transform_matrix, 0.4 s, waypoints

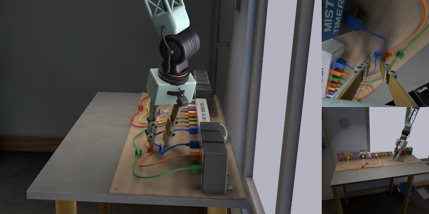R 757 240 841, -16 38 -91, -92 -40 0, 38. Base. Camera 820 -1160 1330, -4 96 -27, 100 5 3
matrix: 0.364 -0.917 -0.160 0.757 -0.837 -0.398 0.375 0.240 -0.408 -0.002 -0.913 0.841; gripper: 0.038
base: 0.000 0.000 0.000

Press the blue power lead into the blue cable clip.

matrix: 0.364 -0.917 -0.163 0.758 -0.837 -0.399 0.374 0.235 -0.408 0.000 -0.913 0.852
